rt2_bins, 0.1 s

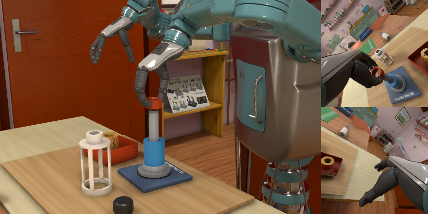R 526 -182 260, 0 0 -100, 100 0 0, 96, tips 15 -12 123, 21 106 124, 4 106 125. L 473 174 213, 0 0 -100, -88 -48 0, 31, tips 15 -25 124, 22 -70 125, 4 -71 125. Base. Camera 670 1128 447, -21 -94 -25, -98 22 -1

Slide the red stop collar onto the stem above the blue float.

0 128 128 128 128 128 128 0 128 128 128 128 128 128 128 128 128 128 128 123 128 128 128 212 128 128 128 128 128 128 128 128 128 128 128 128
